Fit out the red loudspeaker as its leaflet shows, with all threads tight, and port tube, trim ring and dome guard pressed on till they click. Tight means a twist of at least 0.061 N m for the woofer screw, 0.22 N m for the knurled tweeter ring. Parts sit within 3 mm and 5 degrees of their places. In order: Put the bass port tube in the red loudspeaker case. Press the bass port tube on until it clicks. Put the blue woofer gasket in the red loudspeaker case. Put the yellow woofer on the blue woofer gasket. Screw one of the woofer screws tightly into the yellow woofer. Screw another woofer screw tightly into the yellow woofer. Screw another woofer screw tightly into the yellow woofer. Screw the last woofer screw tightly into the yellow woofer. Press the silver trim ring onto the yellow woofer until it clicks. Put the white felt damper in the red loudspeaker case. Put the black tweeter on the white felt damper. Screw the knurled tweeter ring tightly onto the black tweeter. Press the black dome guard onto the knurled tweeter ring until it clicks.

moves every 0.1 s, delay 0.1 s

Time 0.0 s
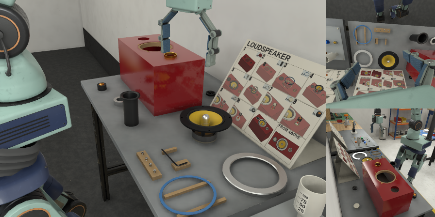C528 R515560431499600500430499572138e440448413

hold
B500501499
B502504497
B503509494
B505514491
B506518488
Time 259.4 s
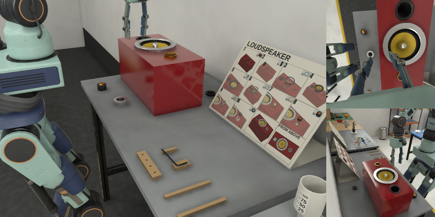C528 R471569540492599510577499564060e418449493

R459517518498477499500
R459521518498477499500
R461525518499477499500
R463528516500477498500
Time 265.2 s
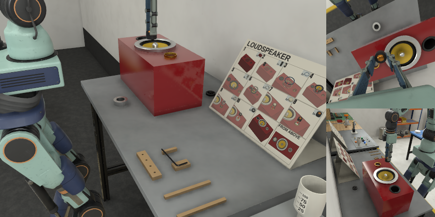C528 R492563529498600500469500595040e425451493

R535518485
R520520491
R507517497
R500510500
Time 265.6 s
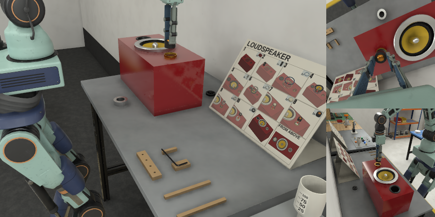C528 R507570522498600499469500595040e437456496

hold
hold
hold
R500505502
R500509504
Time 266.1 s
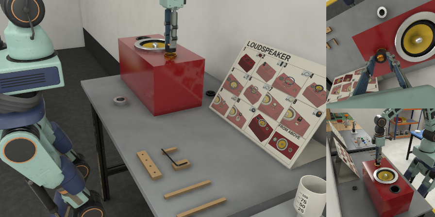C528 R507573522499600499469500595040e438456496

R500510504
R500507502
R500504500501500500500
hold
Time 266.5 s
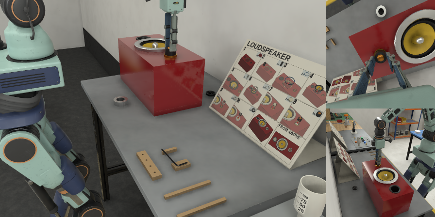C528 R507576524499600499469501595040e440458498

hold
hold
R500502500
R500504500
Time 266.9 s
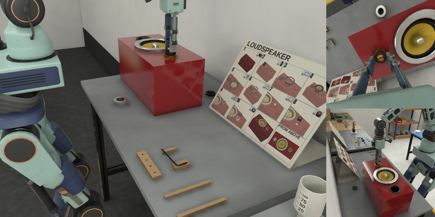C528 R507577524499600500469500595040e440458497

R500506500
R500506500
R500505500
R500505500
